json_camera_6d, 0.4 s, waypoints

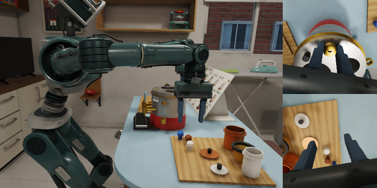R 161 80 688, -2 97 23, -100 -1 -5, 57. L 214 -35 1072, -2 97 24, -47 20 -86, 25. Base. Camera 428, 2 -97 -24
{"right": {"position": [0.161, 0.080, 0.688], "rotation": [0.047, 0.228, -0.973, -0.999, -0.012, -0.052], "gripper": 0.057}, "left": {"position": [0.214, -0.035, 1.072], "rotation": [0.885, 0.129, -0.448, -0.466, 0.200, -0.862], "gripper": 0.025}, "base": [0.000, 0.000, 0.000]}

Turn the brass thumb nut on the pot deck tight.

{"right": {"position": [0.161, 0.080, 0.688], "rotation": [0.047, 0.228, -0.973, -0.999, -0.012, -0.051], "gripper": 0.057}, "left": {"position": [0.214, -0.037, 1.072], "rotation": [0.995, 0.043, -0.091, -0.098, 0.233, -0.967], "gripper": 0.040}, "base": [0.000, 0.000, 0.000]}
